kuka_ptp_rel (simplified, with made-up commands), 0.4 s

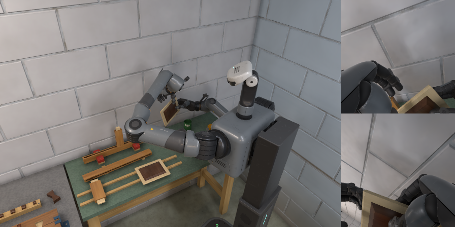R joints 0 19 -3 122 85 -44 42, 542 -80 297, 1 100 10, 100 -1 0, 6, tips 17 35 123, 24 57 125, 6 57 124, -14 58 120. L joints 81 53 -53 107 -115 82 -101, 536 -19 375, 5 -28 -96, -100 -8 -3, 49, tips 16 -14 124, 27 -80 125, 6 -80 125, -16 -80 121. Torso joints 719. Base. Camera -375 874 1180, 58 -58 -58, -71 -71 0

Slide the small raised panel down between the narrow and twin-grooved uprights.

R: PTP_REL {A1 -0.04, A2 0.02, A3 0.07, A4 0.01, A5 0.11, A6 -0.03, A7 -0.07}
R: GRIP(0.0)
L: PTP_REL {A1 -3.01, A2 -0.15, A3 -0.80, A4 -0.34, A5 -0.06, A6 -2.45, A7 1.36}
L: GRIP(33.5)
L: SET_thumb({thumb_x 0.0, thumb_y -6.7, thumb_z 0.0})
L: SET_index({index_x -1.2, index_y 7.5, index_z 0.0})
L: SET_middle({middle_x 0.0, middle_y 7.1, middle_z 0.0})
L: SET_ring({ring_x 0.5, ring_y 6.9, ring_z 0.0})
